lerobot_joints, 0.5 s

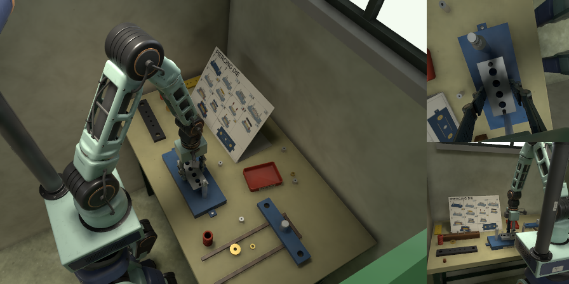R joints -13 27 1 137 -1 16 -75, 345 80 67, 0 1 -100, -100 1 0, 60. Torso joints 414. Base. Camera 91 -506 1099, 30 52 -80, 88 -48 2
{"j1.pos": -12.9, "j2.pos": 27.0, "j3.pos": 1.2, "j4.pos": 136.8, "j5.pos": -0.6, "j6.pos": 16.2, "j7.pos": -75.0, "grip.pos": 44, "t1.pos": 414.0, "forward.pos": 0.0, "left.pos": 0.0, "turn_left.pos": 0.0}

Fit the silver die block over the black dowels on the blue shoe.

{"j1.pos": -13.7, "j2.pos": 28.2, "j3.pos": 0.7, "j4.pos": 136.6, "j5.pos": -1.0, "j6.pos": 15.4, "j7.pos": -74.3, "grip.pos": 36, "t1.pos": 414.3, "forward.pos": 0.0, "left.pos": 0.0, "turn_left.pos": 0.0}
